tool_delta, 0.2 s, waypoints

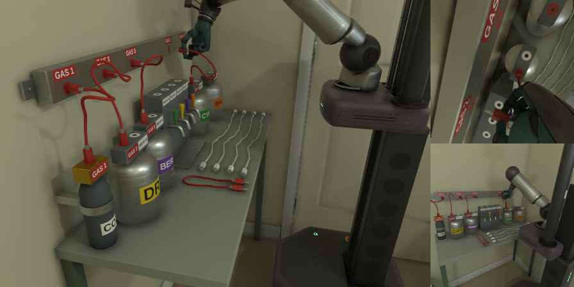R -114 175 1157, -55 39 -74, 10 91 41, 2, tips 18 34 106, 18 58 107, 7 45 63, -10 43 56, -22 41 51. Base. Camera 508, 0 41 91, 100 0 0

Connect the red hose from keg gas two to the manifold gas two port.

R517501507500500500498t503521486i505479487m500500500r500500500l500500500 B500500500
